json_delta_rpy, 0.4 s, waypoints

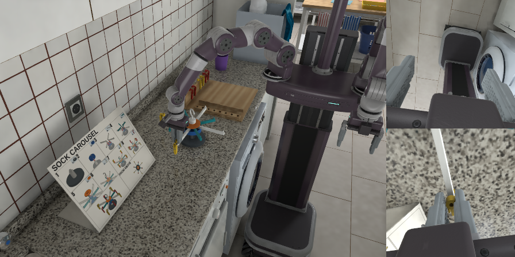R 406 -522 114, 0 1 -100, 5 100 1, 14. L 383 156 280, 0 0 -100, 0 -100 0, 94. Base. Camera 1375 -45 971, -74 -31 -59, -39 92 0

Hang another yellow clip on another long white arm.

{"right": {"position": {"x": -1.4, "y": 0.0, "z": -2.4}, "rotation": {"roll": -0.1, "pitch": -0.1, "yaw": 0.0}, "grip": 0.00}, "left": {"position": {"x": 0.0, "y": 0.1, "z": 0.0}}}
